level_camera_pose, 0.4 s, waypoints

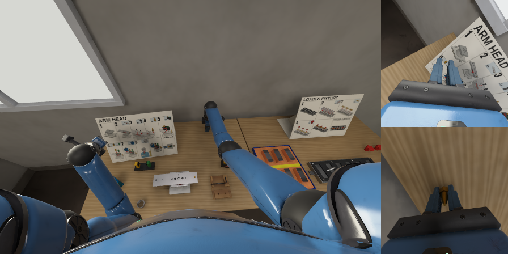R 124 769 561, 0 100 0, 1 0 -100, 21. L -461 566 317, -40 71 58, 64 -24 73, 15. Base. Camera 795, 0 80 60, 100 0 0
R531692390500600500501500400021 L385642329460571558564476573015 B500500500

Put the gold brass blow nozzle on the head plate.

R531685390500600500501500400008 L385642329461571559564475573015
